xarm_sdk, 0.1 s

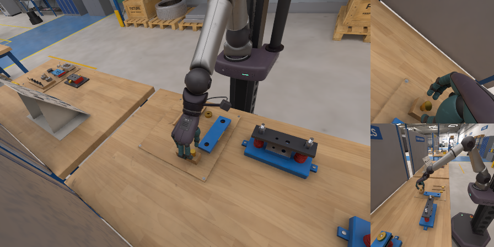R 665 99 67, 0 0 -100, 100 3 0, 36, tips 15 20 125, 24 72 126, 6 71 125, -10 40 66, -21 39 59. Base. Camera 905 339 575, -48 -48 -73, -56 81 -17
arm.set_servo_cartesian([664.8, 99.2, 67.4, 179.9, 0.1, 91.6])
arm.set_gripper_position(322)
arm.move_thumb(15.1, 20.1, 124.8)
arm.move_index(23.8, 71.5, 125.7)
arm.move_middle(6.3, 71.4, 125.5)
arm.move_ring(-10.0, 40.0, 66.1)
arm.move_little(-21.4, 39.0, 59.2)
base.move(0.0, 0.0, 0.0)

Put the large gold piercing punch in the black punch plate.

arm.set_servo_cartesian([664.3, 98.8, 59.5, 179.9, 0.1, 91.6])
arm.set_gripper_position(225)
arm.move_thumb(15.2, 29.1, 122.8)
arm.move_index(22.8, 65.5, 124.7)
arm.move_middle(6.3, 66.4, 124.5)
arm.move_ring(-10.0, 40.0, 64.1)
arm.move_little(-21.1, 38.9, 58.9)
base.move(-0.1, -0.1, 0.0)
